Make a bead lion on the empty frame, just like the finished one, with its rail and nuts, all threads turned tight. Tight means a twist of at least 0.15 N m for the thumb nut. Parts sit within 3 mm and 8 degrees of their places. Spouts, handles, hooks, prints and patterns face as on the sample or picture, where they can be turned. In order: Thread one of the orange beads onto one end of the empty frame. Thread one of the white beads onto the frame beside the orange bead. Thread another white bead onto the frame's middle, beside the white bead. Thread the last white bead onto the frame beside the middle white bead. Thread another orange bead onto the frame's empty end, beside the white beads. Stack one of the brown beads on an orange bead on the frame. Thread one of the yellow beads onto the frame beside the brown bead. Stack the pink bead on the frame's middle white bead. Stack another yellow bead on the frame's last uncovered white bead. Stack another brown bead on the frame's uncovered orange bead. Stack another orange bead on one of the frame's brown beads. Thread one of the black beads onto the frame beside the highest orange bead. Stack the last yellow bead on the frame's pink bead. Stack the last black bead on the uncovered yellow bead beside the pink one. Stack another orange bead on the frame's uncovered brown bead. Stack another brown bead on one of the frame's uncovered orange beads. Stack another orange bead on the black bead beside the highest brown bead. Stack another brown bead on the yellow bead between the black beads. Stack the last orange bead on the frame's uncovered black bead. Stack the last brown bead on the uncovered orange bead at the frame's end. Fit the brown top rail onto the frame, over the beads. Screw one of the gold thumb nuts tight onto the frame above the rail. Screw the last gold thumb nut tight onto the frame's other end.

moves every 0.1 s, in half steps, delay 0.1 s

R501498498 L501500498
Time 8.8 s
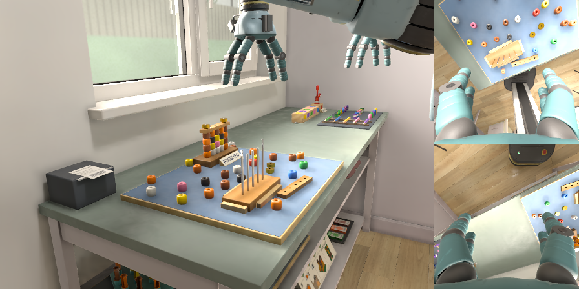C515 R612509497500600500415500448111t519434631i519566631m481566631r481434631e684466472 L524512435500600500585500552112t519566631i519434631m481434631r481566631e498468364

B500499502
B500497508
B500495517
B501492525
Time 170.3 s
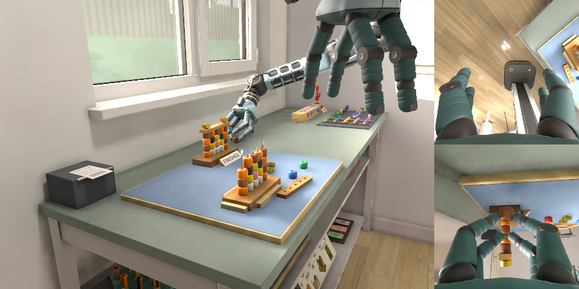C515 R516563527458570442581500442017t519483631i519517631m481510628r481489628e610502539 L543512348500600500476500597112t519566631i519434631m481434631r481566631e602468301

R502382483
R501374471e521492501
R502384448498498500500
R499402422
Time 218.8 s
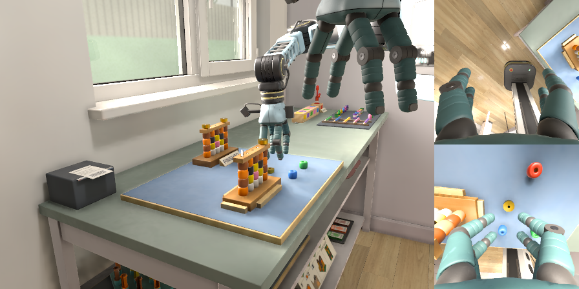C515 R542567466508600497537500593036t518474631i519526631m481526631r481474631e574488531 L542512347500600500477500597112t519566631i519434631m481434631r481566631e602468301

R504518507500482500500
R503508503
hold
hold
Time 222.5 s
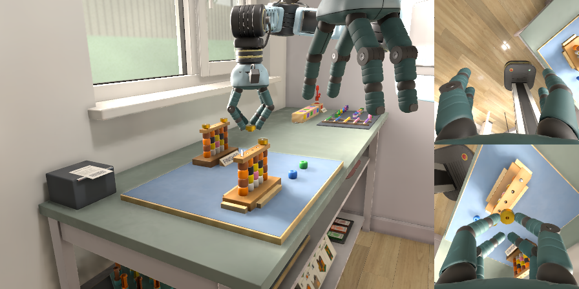C515 R521538439500600503401501488020t518483631i519519631m481509628r481490629e552476508 L543512347500600500477500597112t519566631i519434631m481434631r481566631e603468301

R462496439505408505500
R467500442505414505500
R474508453505430505500e478500446
R483518465503448503500e486500462
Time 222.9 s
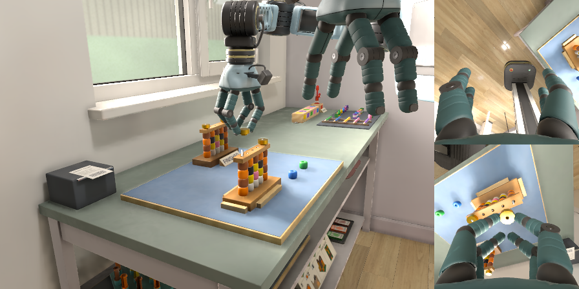C515 R513538427496600506423501436020t518483631i519519631m481509628r481490629e545476494 L543512347500600500477500597112t519566631i519434631m481434631r481566631e603468301

R489522480501468504500e492502477
R496520491e496508491
R500512498
R502506500500498500500
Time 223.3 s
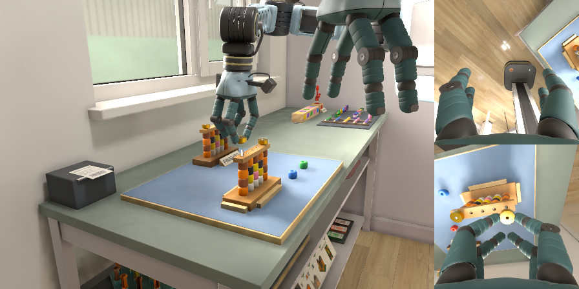C515 R512542425493600506433500426020t518483631i519519631m481509628r481490629e544477492 L543512347500600500477500597112t519566631i519434631m481434631r481566631e603468301

hold
hold
hold
R505506503
R505512503
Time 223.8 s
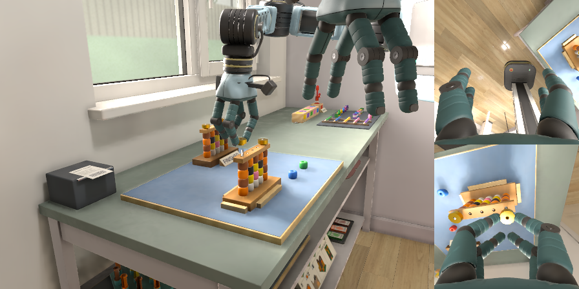C515 R512542424494600506434500425020t518483631i519519631m481509628r481490629e544477491 L543512347500600500476500597112t519566631i519434631m481434631r481566631e603468301

R505516503
R502516501
R502516501
R502516501
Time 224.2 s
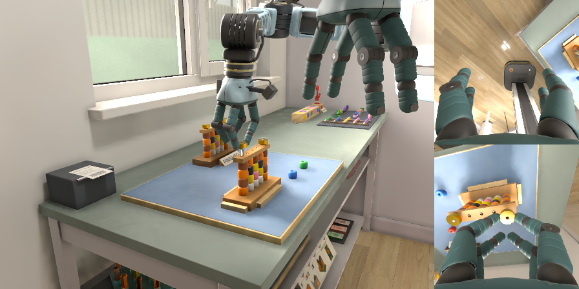C515 R512545425494600506434500425020t518483631i519519631m481509628r481490629e544478492 L543512347500600500476500597112t519566631i519434631m481434631r481566631e603468301

R502514501
R502514501
R500508500
R502504500
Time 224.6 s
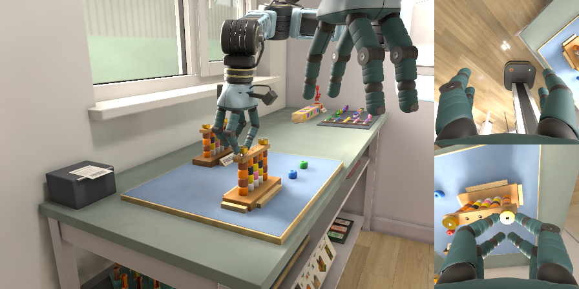C515 R512547425494600506434501425019t518484630i519519631m481509628r481490629e544479492 L543512347500600500476500597112t519566631i519434631m481434631r481566631e603468301

hold
hold
hold
R503500503498524500500
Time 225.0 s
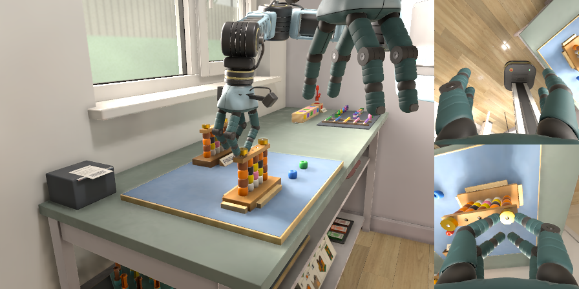C515 R512548425494600506434500425019t518483630i519519631m481509628r481490629e544479491 L543512347500600500477500597112t519566631i519434631m481434631r481566631e603468301

R505498505498550500500
R510498508500588500500
R514498507500616500500
R520500505500636500500e498494492
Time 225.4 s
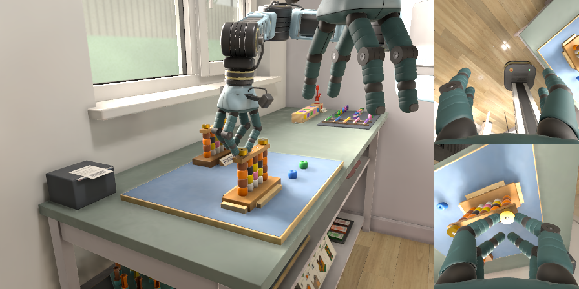C515 R513548426496600507413500451020t518483631i519519631m481509628r481490629e544480491 L543512347500600500477500597112t519566631i519434631m481434631r481566631e603468301

R523500502500642500500
R522498499500644500500
R521498495500644500500
R518500491500644500500
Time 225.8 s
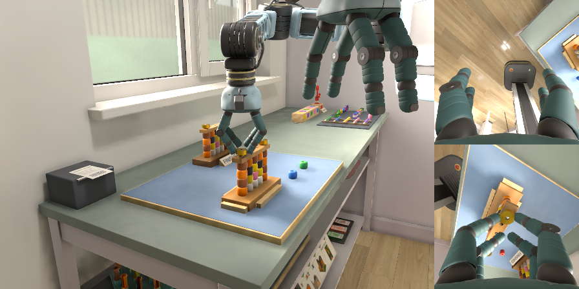C515 R516548426502600508402500521020t518483631i519519631m481509628r481490629e544479491 L543512347500600500477500597112t519566631i519434631m481434631r481566631e603468301

R517500487500644500500e499498496
R515500484500644500500e499496494
R510498483500644500500e499494494
R506498482500644500500e499496496
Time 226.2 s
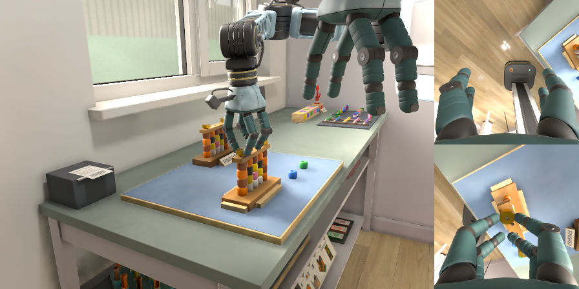C515 R519548423508600504460500592020t518483631i519519631m481509628r481490629e544478491 L543512347500600500476500597112t519566631i519434631m481434631r481566631e603468301

R501498481500644500500e502492500
R498500482498644500500
R494500483498644500500
R490498486500644500500
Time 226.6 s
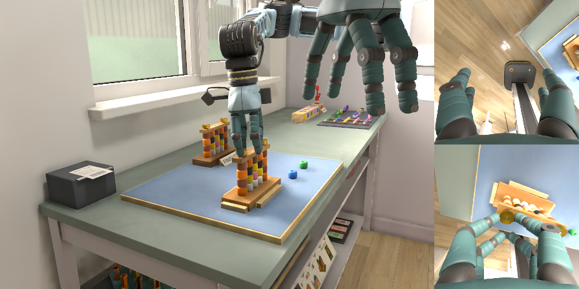C515 R519548420508600497532500595020t518483631i519519631m481509628r481490629e544477491 L543512347500600500476500597112t519566631i519434631m481434631r481566631e603468301

R487498489500644498500
R484500492500644500500e500486494
R483500496500644500500i500493499e500484492
R482500500500644500500e502478493
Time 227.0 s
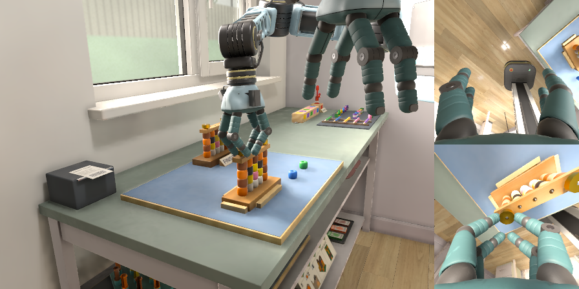C515 R516548417503600492596500528019t518483631i519519630m481509628r481490629e544475490 L542512347500600500477500597112t519566631i519434631m481434631r481566631e603468301

R483500504500644500500e500486492
R483498508500644500500e502482493
R484500512500644500500
R487500516500644500500
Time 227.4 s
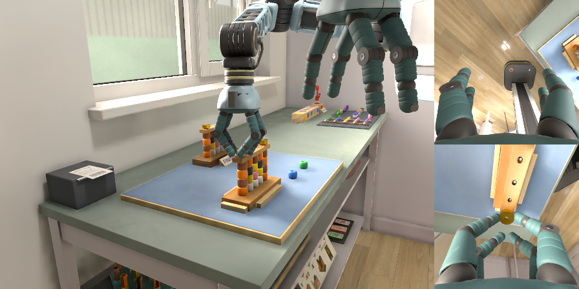C515 R513548418497600492590500456019t518483631i519519631m481509628r481490629e545473490 L543512347500600500477500597112t519566631i519434631m481434631r481566631e603468301

R490500517500640500500
R494500516500622502500
R499500513500592502500t500505499i500495499
R501500504500536500500t500502500i500498500
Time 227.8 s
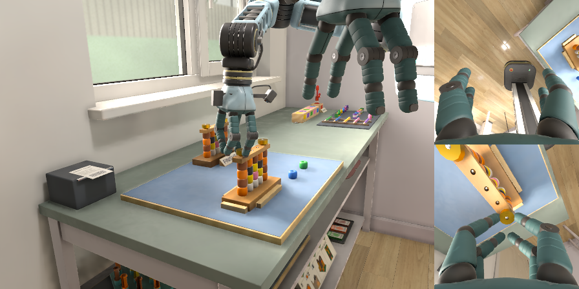C515 R511548421492600498523500403020t518483631i519519631m481509628r481490629e545470488 L543512347500600500477500597112t519566631i519434631m481434631r481566631e603468301

R503500497500480500500t500499500i500501500m500501500r500499500
R505500488500426500500t500497500i500503500m500503500r500496500
R509498485500390500500t500495499i500506499m500506500r500494500e499508504
R513496484498372500500t500492500i500507500m500512502r500488502
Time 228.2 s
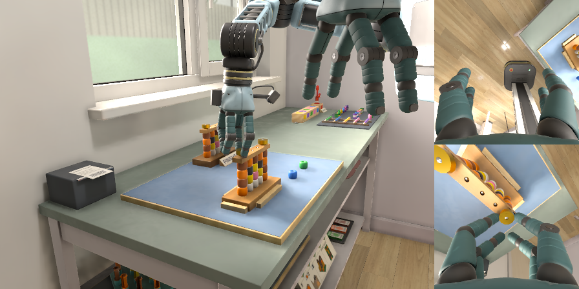C515 R511549420492600497536500407024t518481631i519521631m481510628r481488629e545471489 L543512347500600500476500597112t519566631i519434631m481434631r481566631e603468301

R515492486498366500500t500494500i500504500m500512502r500489502
R518492489498364500500t501497500m500510502r500491502
R519492493500362500500m500507501
R520494497500362502500m500504501r500497501
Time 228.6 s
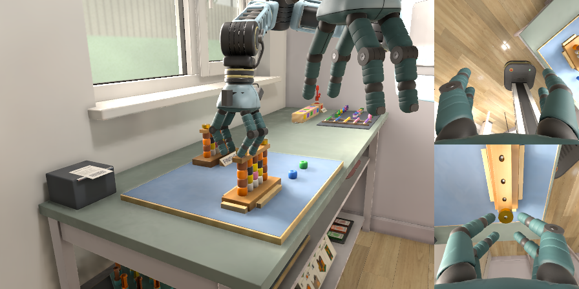C515 R514548417497600492591500459035t518474631i519525631m481522630r481477631e545473490 L543512347500600500476500597112t519566631i519434631m481434631r481566631e603468301

R520496499500362502500
R521498503500364500500e498512500
R521500509500364500500r500499500e498510499
R519500512500364500500e498510499
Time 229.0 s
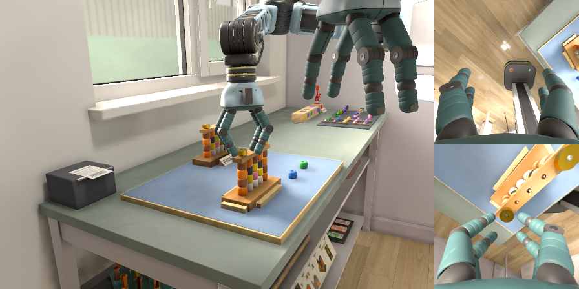C515 R517547417503600492592500538034t519474631i519525631m481525631r481475631e544476491 L543512347500600500476500597112t519566631i519434631m481434631r481566631e603468301

R516500517500362500500e498512500
R513498517500362500500e498510499
R509498520500364500500e498510499
R505500519500364500500e497510497
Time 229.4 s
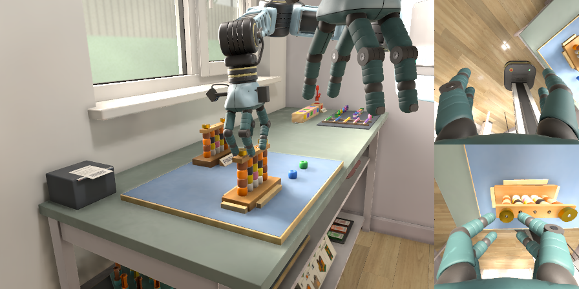C515 R519547420508600496545500589034t519474631i519525631m481525631r481475631e544477491 L543512347500600500477500597112t519566631i519434631m481434631r481566631e603468301

R501500520500364500500e497510497
R497498519500362500500e500504498
R495498520500362500500
R490500517500362500500
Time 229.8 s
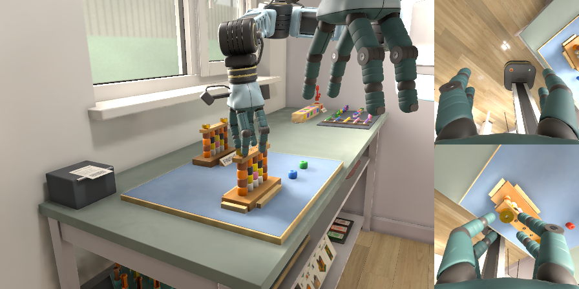C515 R519547423508600503467500594034t519474631i519525631m481525631r481475631e544478491 L543512347500600500477500597112t519566631i519434631m481434631r481566631e603468301

R487500516500364500500
R484500512500364500500
R483500508500364500500e500498498
R483500504500364500500
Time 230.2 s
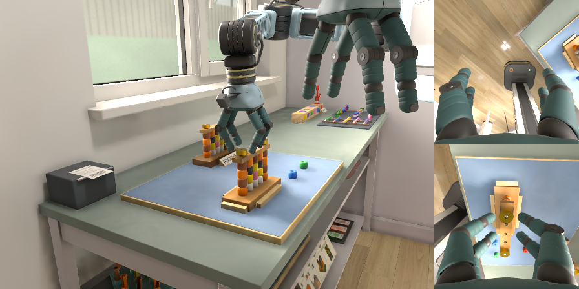C515 R517547426503600508405500532034t519474631i519525631m481525631r481475631e544479491 L543512347500600500476500597112t519566631i519434631m481434631r481566631e603468301

R483502498500362500500
R483504496500362502500
R484504492500366500500t500505500i500495500m500495500r500505500
R487502491500386500500t500510500
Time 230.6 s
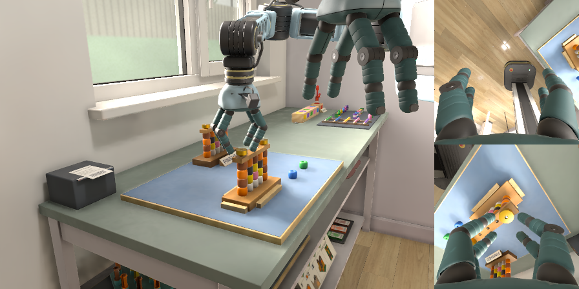C515 R513548426496600508411500454034t519474631i519525631m481525631r481475631e544480491 L543512347500600500477500597112t519566631i519434631m481434631r481566631e603468301

R492502492500412500500t500504500i500495500m500495500r500505500
R497502497500446500500t500504500i500495500m500495500r500505500
Rt500498500i500495500m500495500r500505500
Rt500504500i500495499m500496499r500505499
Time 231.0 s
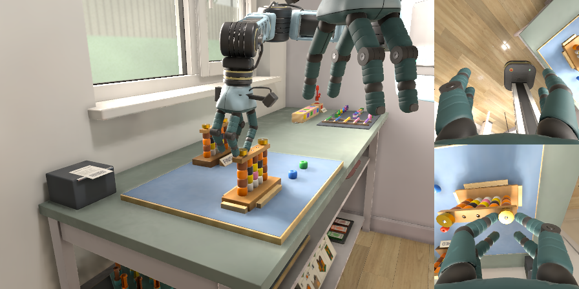C515 R511548424493600505442500418023t519480631i519520631m481520631r481480631e544480491 L543512347500600500476500597112t519566631i519434631m481434631r481566631e603468301

Rt500506498i500492497m500493497r500507497
Rt500505499i500494498m500496498r500504498
Rt500506499i500493498m500495499r500505499
R502498501500512502500
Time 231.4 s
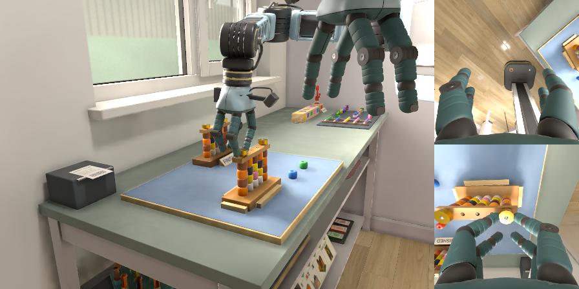C515 R511548424493600505445501416020t519482631i519518631m481514629r481486629e544481491 L543512347500600500476500597112t519566631i519434631m481434631r481566631e603468301

R505498503500534500500i500492498
R508500506500564500500i500492497r500501499e499496494
R513500509498598500500t500505498e499496496
R517500510500622500500e499496494
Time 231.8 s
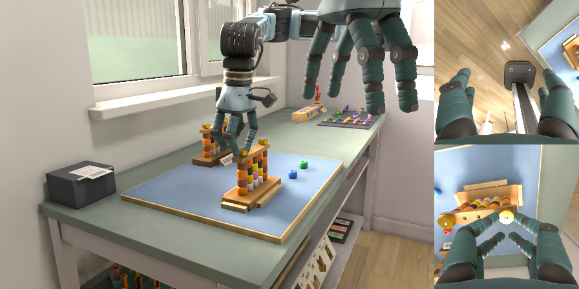C515 R512548425494600506432500427019t519482631i519518631m481511629r481489629e544480491 L543512347500600500477500597112t519566631i519434631m481434631r481566631e603468301

R520500507500634500500t500506498e499498494
R521498503500636500500m500499499e499498496
R522498499500636500500e499498496
R521498495500636500500e499498496
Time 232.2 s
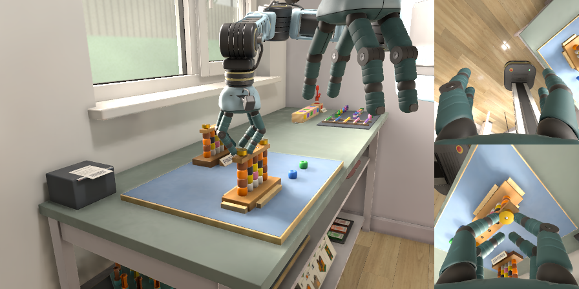C515 R515549426500600509400500491019t519482631i519518631m481511629r481489628e544480491 L543512347500600500476500597112t519566631i519434631m481434631r481566631e603468301

R520500491500638500500e499498496
R518500489500638500500
R515500486500638500500
R510500483500638500500
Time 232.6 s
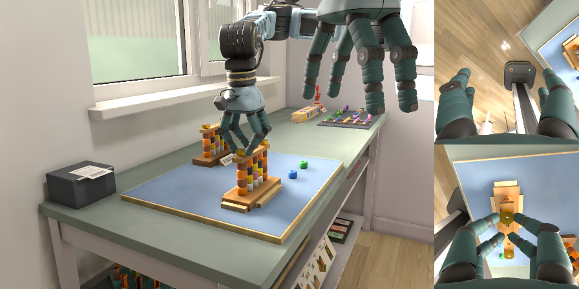C515 R519549425507600506432500573019t519483631i519518631m481510628r481489628e544479491 L543512347500600500477500597112t519566631i519434631m481434631r481566631e603468301

R508500482500638500500
R503498481500636500500e499496494
R500498482500636500500e501488498
R496500483500636500500
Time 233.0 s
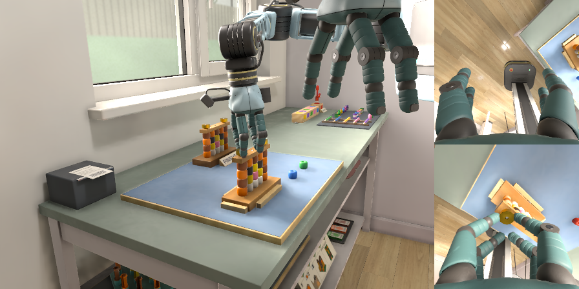C515 R520549421509600499506500600019t519483631i519518631m481510628r481489628e544478491 L543512347500600500476500597112t519566631i519434631m481434631r481566631e603468301

R492500483500638500500
R488500486500638500500
R487500489500638500500
R484500492500638500500
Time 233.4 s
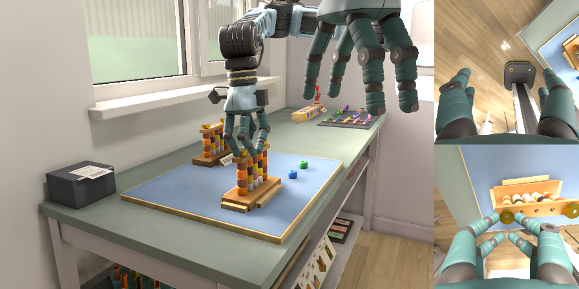C515 R518549418506600493576500565019t519483631i519518631m481510628r481489628e544477491 L543512347500600500476500597112t519566631i519434631m481434631r481566631e603468301

R483500496500636500500
R482500500500636500500e500484494
R483498504500636500500e503478495
R483500508498638500500
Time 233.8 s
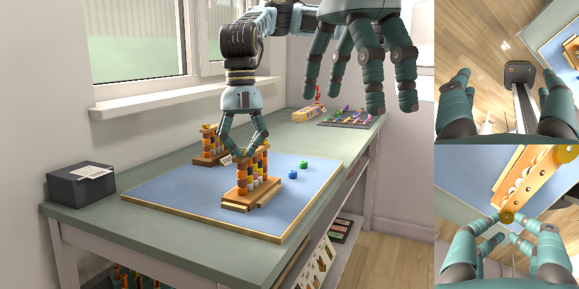C515 R515549417500600492600500500019t519483631i519518631m481510628r481489628e544476490 L543512347500600500477500597112t519566631i519434631m481434631r481566631e603468301

R484500512498638500500
R487500516500638500500
R490500517500638500500
R494500518500626500500
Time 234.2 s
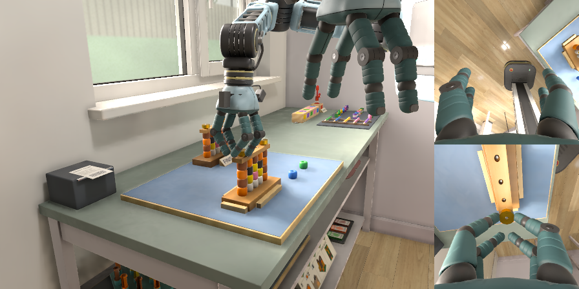C515 R512549419493600495561500421019t519483631i519518631m481510628r481489628e545472489 L543512347500600500477500597112t519566631i519434631m481434631r481566631e603468301

R498500515500604500500
Rt500503499i500496499
R500498502500506500500t500501500i500501500
R504498493500450500500t500498500i500502500m500502500r500498500e500500498
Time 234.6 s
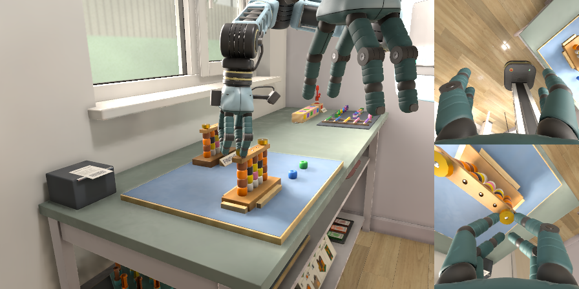C515 R511549421491600499512500401019t519483631i519518631m481510628r481489628e545471489 L543512347500600500477500597112t519566631i519434631m481434631r481566631e603468301

R507498488500406500500t500496500i500504500m500505500r500495500
R511498485498378500500t500492500i500507500m500511501r500490501
R513496484498366500500i500505500m500512502r500489502
R516494488498364500500m500510502r500491502
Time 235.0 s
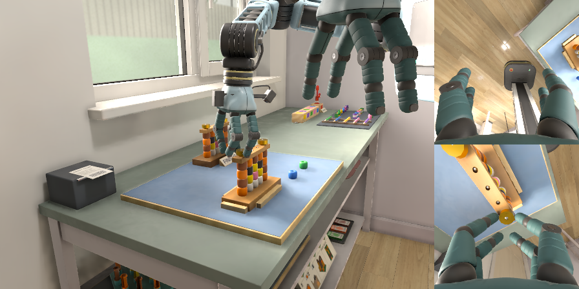C515 R512549419493600495560500420030t519477631i519524631m481516629r481483629e545472490 L543512347500600500476500597112t519566631i519434631m481434631r481566631e603468301

R518492491500364502500m500507502r500494502
R521492495500364502500r500496501
R522494499500362500500e498510500
R521496503500362500500
